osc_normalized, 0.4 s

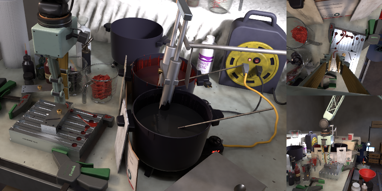R 766 128 113, 0 0 -100, -99 -10 0, 17. Camera 64 -324 701, 79 21 -58, 31 -95 8

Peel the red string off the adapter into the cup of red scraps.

[0.002, 0.002, -0.071, 0.000, 0.000, 0.000, 0.80]
